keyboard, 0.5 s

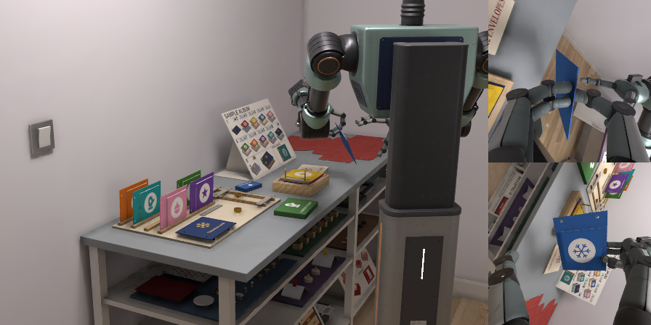R 479 551 2358, -81 59 -5, -56 -79 -25, 126, tips 0 -85 139, 12 84 141, -12 84 141. L 369 527 2390, 68 69 24, 72 -70 -3, 0, tips 0 10 131, 12 -5 130, -12 -5 130. Base. Camera 741, 0 26 96, 100 0 0

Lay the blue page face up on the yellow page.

R> x1 L> d33 f7 w13 q1 l3 thumb 0 0 -2
